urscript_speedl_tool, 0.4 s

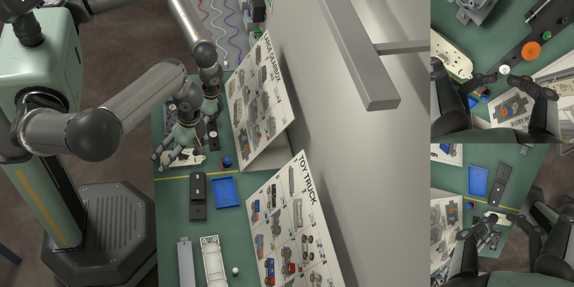R -75 1012 730, -3 100 -1, -89 -3 -46, 14, tips 0 -16 145, 23 102 130, 0 15 146, -23 102 129. L -26 1175 977, -4 100 -3, 66 5 75, 15, tips 0 17 129, 23 -101 131, 0 -15 131, -23 -103 129. Base. Camera 1251, 0 80 60, 100 0 0

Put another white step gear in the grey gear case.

speedl(in_tool([0.000, 0.000, 0.000, 0.00, 0.00, 0.00]), a=5) # right
rq_move(227) # right
set_thumb([0.000, 0.000, 0.000]) # right
set_index([0.000, 0.000, 0.000]) # right
set_middle([0.000, 0.000, 0.000]) # right
set_ring([0.000, 0.000, 0.000]) # right
speedl(in_tool([-0.033, 0.005, 0.067, 0.00, 0.00, -0.11]), a=5) # left
rq_move(225) # left
set_thumb([0.000, 0.000, 0.000]) # left
set_index([0.000, 0.000, 0.000]) # left
set_middle([0.000, 0.000, 0.000]) # left
set_ring([0.000, 0.000, 0.000]) # left
set_base([0.000, 0.000, 0.000])
